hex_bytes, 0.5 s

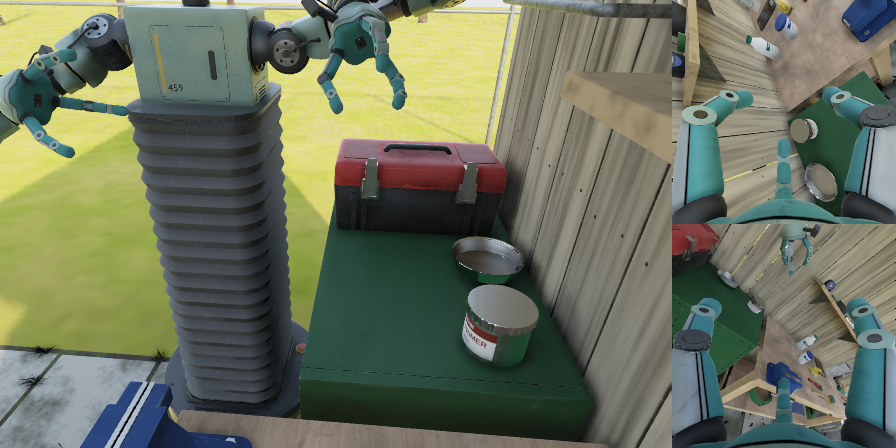R -399 178 702, 97 7 -21, -18 -31 -93, 142, tips 0 -82 147, 71 41 147, -71 41 147. L 55 129 628, 18 57 -80, -91 40 9, 84, tips 0 56 147, 41 -24 147, -41 -24 147. Camera 543, 1 48 88, 100 -1 0

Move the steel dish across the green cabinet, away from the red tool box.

7FC8057FB80080080000080080080080080080080080080046173F8BDA05433886B1280072180073686E8018C9870801
